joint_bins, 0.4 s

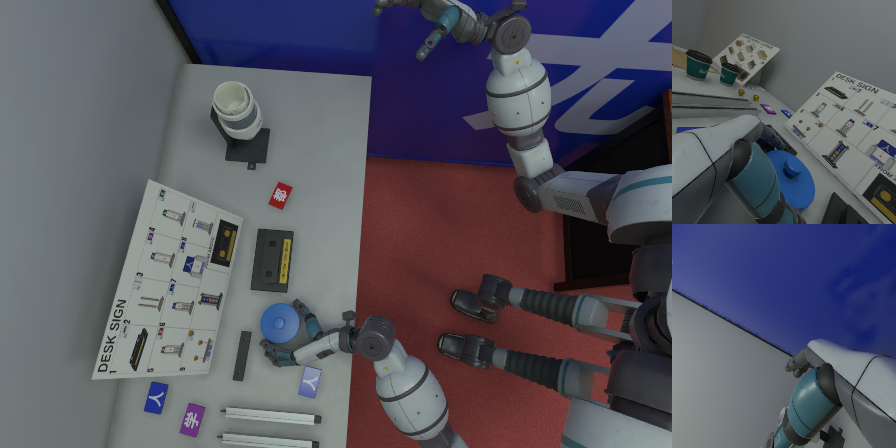R joints 35 17 40 120 -102 59 -127, 645 -450 1120, 56 82 13, 82 -57 4, 119, tips 21 -14 152, 30 130 154, 6 130 155. L joints 30 28 -28 119 -33 -72 133, 696 222 778, 83 -23 -51, -29 -96 -3, 110, tips 22 6 153, 30 -122 155, 5 -127 154. Torso joints 419. Camera 572 148 1847, 8 -21 -98, -94 -34 0

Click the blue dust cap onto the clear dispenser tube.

128 128 128 128 128 128 128 255 128 128 128 128 128 128 128 128 128 129 127 128 125 128 129 128 178 128 126 128 128 130 128 128 137 128 128
